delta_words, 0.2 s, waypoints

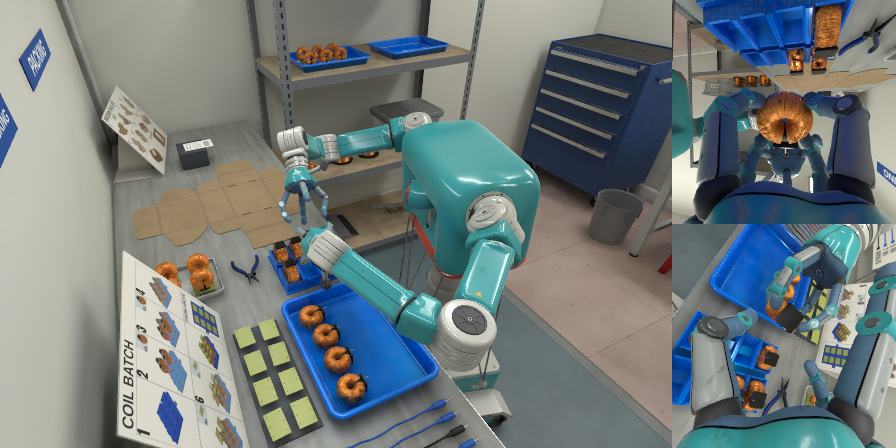R -90 598 874, 17 63 -76, -98 1 -22, 76, tips 0 -45 123, 97 0 108, 0 45 123, -96 0 109. L -69 635 812, -20 52 83, -60 60 -53, 55, tips 0 36 123, 35 0 123, 0 -33 123, -34 0 123. Base. Camera 1604, -1 58 81, 100 2 0

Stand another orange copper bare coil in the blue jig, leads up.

R right 2 near 3 tipnear 1 ccw 2 close 1t500500500i500500500m500501500r499500499 L left 3 up 3 away 5 tipaway 1 ccw 1 close 14t500482494i473498490m500525491r527498490 B500500500
